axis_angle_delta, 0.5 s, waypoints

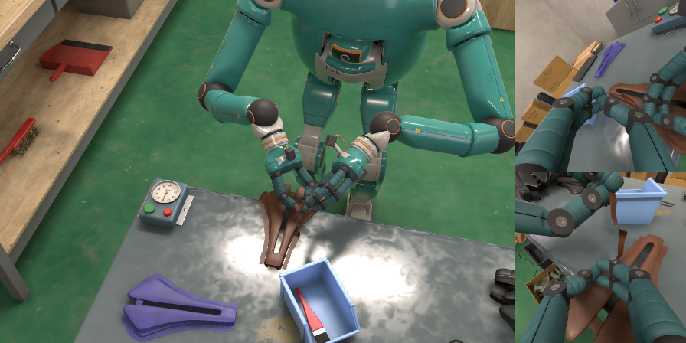R 600 -37 36, 63 55 -55, 66 -75 1, 0, tips 0 -6 144, 12 2 145, -12 -1 142. L 642 -4 113, 80 -52 -31, -57 -48 -67, 0, tips 0 3 145, 12 -2 148, -12 -1 146. Camera 1410 85 1089, -63 -18 -75, -25 97 -2

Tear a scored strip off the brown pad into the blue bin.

right position: -0.3 -0.2 -2.4; rotation: -0.53 0.84 -0.03 2.5; thumb: 0.0 -0.2 0.0; index: 0.0 0.1 0.0; middle: 0.0 0.7 0.5
left position: 0.1 0.0 -0.1; rotation: 0.45 0.89 0.03 0.1; thumb: 0.0 -2.9 -2.0; index: 0.0 2.5 -1.6; middle: 0.0 2.3 -1.4
